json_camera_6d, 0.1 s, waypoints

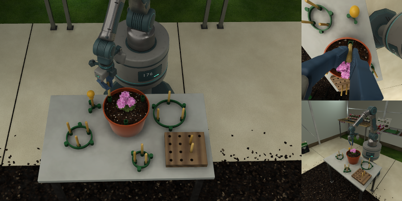R -197 -73 1756, -1 58 82, 58 -66 47, 10. Base. Camera 1657, 2 -58 -82
{"arm": {"position": [-0.197, -0.073, 1.756], "rotation": [-0.811, -0.484, 0.328, 0.584, -0.659, 0.474], "gripper": 0.010}, "base": [0.000, 0.000, 0.000]}

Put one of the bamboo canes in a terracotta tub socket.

{"arm": {"position": [-0.197, -0.061, 1.773], "rotation": [-0.812, -0.484, 0.328, 0.584, -0.660, 0.473], "gripper": 0.000}, "base": [0.000, -0.001, 0.000]}
